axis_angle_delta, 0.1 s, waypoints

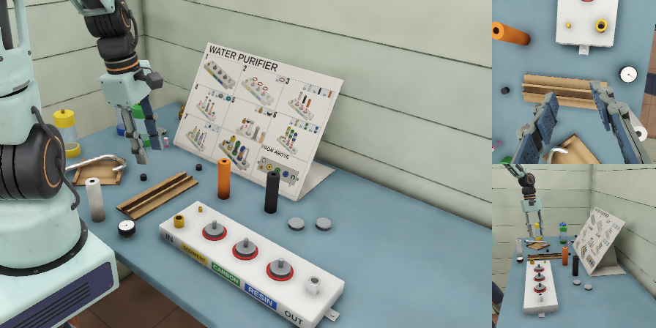R 335 115 1007, 14 -12 -98, -92 -37 -9, 48. Base. Camera -151 -564 1471, 66 54 -52, 66 -75 4

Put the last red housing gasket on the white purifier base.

position: -7.4 5.5 -1.0; rotation: -0.79 0.34 -0.51 4.9
base: 0.0 0.0 0.0
